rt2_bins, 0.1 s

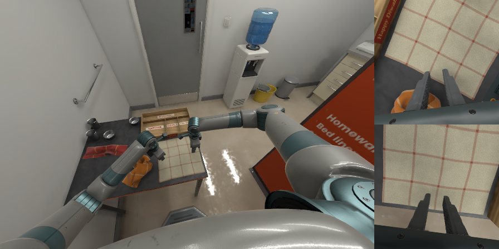R 533 -142 863, 1 0 -100, 100 -1 1, 29. L 513 77 876, 11 -10 -99, -82 -57 -3, 28. Base. Head -12 50. Camera 131 -16 1634, 62 -13 -77, -21 -98 0

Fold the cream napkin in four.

0 128 128 128 128 128 128 197 129 126 127 131 130 115 199 128 128 128 128 128
